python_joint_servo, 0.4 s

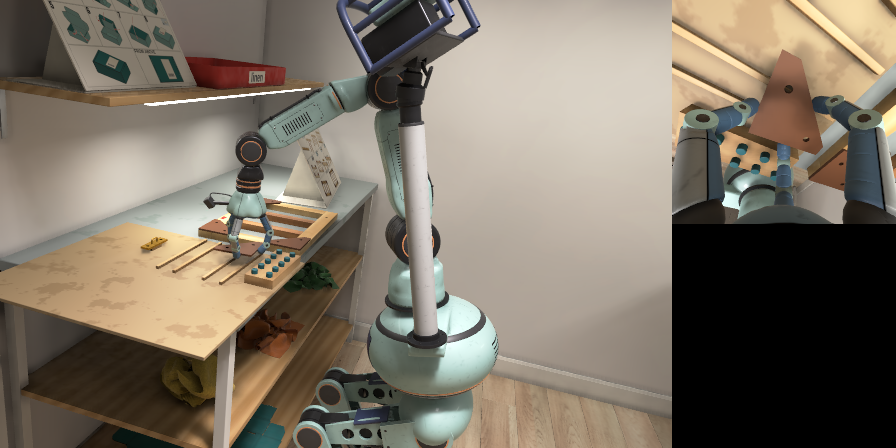R joints -23 0 114 -6 54 116, 370 143 44, 0 0 -100, 0 -100 0, 66, tips 0 -39 146, 37 21 147, -36 20 146. Torso joints 69. Base. Camera -142 1296 534, 23 -92 -31, -95 -27 12
arm.servo_j([-0.394, -0.004, 1.985, -0.105, 0.945, 2.019])
arm.gripper.move(0.066)
arm.move_thumb(0.000, -0.039, 0.146)
arm.move_index(0.037, 0.021, 0.147)
arm.move_middle(-0.036, 0.020, 0.146)
torso.move(0.069)
base.move(0.000, 0.000, 0.000)

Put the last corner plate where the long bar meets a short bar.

arm.servo_j([-0.254, -0.099, 2.022, -0.063, 0.991, 1.672])
arm.gripper.move(0.052)
arm.move_thumb(0.000, -0.035, 0.145)
arm.move_index(0.029, 0.017, 0.145)
arm.move_middle(-0.029, 0.017, 0.145)
